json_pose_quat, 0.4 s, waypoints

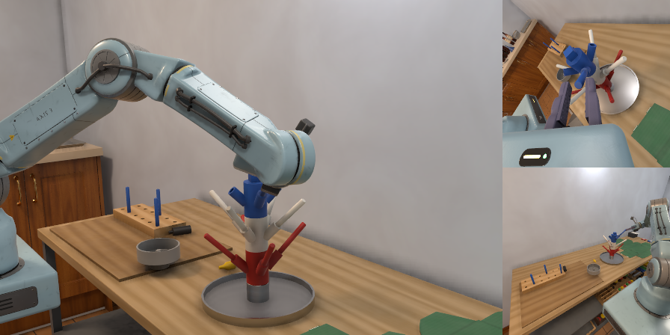R 522 -379 304, 53 77 -36, 68 -63 -36, 23. Base. Camera -105 -1153 521, 58 79 -20, 80 -60 -3
{"arm": {"position": [0.522, -0.379, 0.304], "rotation": [0.358, -0.790, -0.233, -0.439], "gripper": 0.023}, "base": [0.000, 0.000, 0.000]}

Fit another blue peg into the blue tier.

{"arm": {"position": [0.484, -0.385, 0.313], "rotation": [0.354, -0.792, -0.237, -0.438]}}
